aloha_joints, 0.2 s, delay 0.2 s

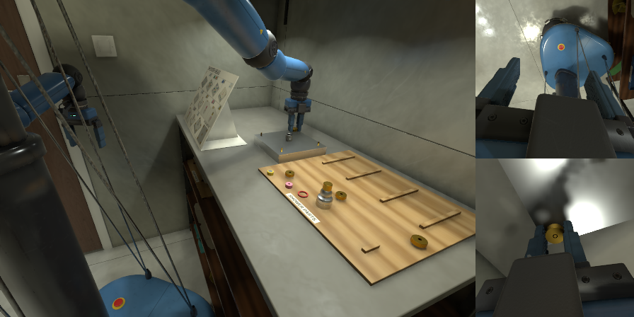R joints 18 51 30 0 -81 132, 662 -409 48, 0 0 -100, -50 87 0, 26. L joints 15 -30 135 0 -105 -1, 243 260 46, 0 0 -100, 25 -97 0, 94. Torso joints 743. Base. Camera -293 -485 377, 84 29 -46, 33 -94 1
[0.265, -0.518, 2.349, -0.002, -1.833, -0.016, 1.00, 0.321, 0.892, 0.525, -0.002, -1.420, 2.298, 0.27, 0.743, 0.000, 0.000, 0.000]

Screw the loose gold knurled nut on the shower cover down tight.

[0.264, -0.518, 2.348, -0.002, -1.833, -0.015, 1.00, 0.321, 0.897, 0.518, -0.002, -1.418, 2.297, 0.40, 0.743, 0.000, 0.000, 0.000]
